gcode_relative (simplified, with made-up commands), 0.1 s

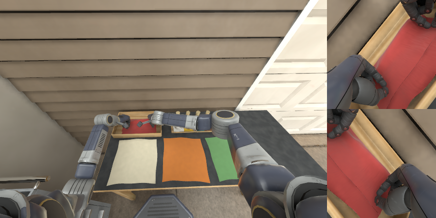R 582 60 21, 0 0 -100, 94 34 0, 0, tips 15 40 123, 16 55 125, 6 44 70, -9 41 63, -22 39 57. L 579 236 21, 1 0 -100, -94 35 -1, 0, tips 15 -40 124, 16 -55 125, 7 -44 73, -10 -40 65, -22 -39 59. Base. Camera 115 -3 673, 70 -3 -72, -4 -100 0

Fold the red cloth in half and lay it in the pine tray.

T1 G91 G1 X-3.3 Y0.5 Z0.0
T2 G91 G1 X-2.0 Y0.1 Z0.0
